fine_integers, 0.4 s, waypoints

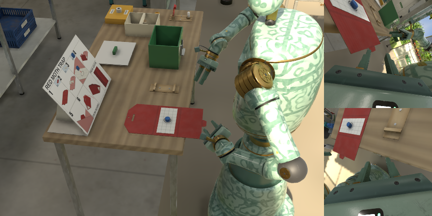R 366 -155 59, 26 59 -76, 70 -66 -28, 44. L 224 130 44, 55 -80 -26, -48 -55 68, 40. Base. Camera -34 1277 1201, 29 -69 -67, -93 -37 -2
36580,-15545,5927,-23947,-9000,-6534,4373,22379,13033,4422,19358,-1836,9602,3989,0,0,0

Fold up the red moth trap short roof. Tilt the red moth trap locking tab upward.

32137,-8435,4651,-20852,-4989,-8060,4673,22398,13029,4294,19377,-1840,9595,3989,2,1,-2
